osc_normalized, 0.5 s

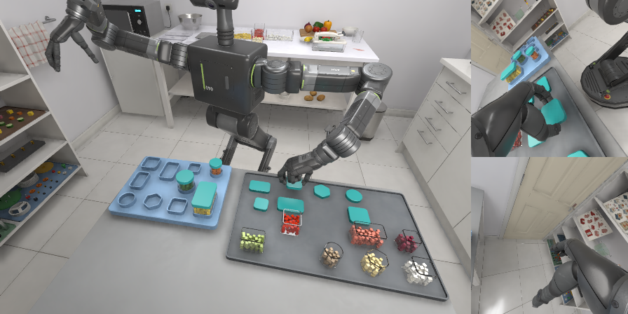R 411 -336 371, 0 0 -100, 94 -34 0, 96, tips 15 -12 123, 21 106 124, 4 106 125, -13 107 122, -28 104 102. L 238 416 51, 0 0 -100, -35 94 0, 47, tips 15 -15 124, 24 -77 125, 7 -77 125, -10 -40 60, -21 -40 54. Base. Camera 832 528 644, -66 -39 -65, -51 86 0

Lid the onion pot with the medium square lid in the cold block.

[-0.002, 0.001, 0.001, 0.000, 0.000, 0.000, -1.00, 0.000, 0.000, 0.000, 0.000, 0.000, 0.000, 0.000, 0.000, 0.000, 0.000, 0.000, 0.000, 0.000, 0.000, 0.000, 0.213, 0.639, 0.204, 0.003, 0.007, 0.667, 0.33, 0.000, 0.000, 0.000, 0.005, -0.007, 0.006, 0.000, 0.000, 0.000, 0.000, -0.005, -0.009, -0.003, -0.012, -0.023, 0.000, 0.000, 0.000]
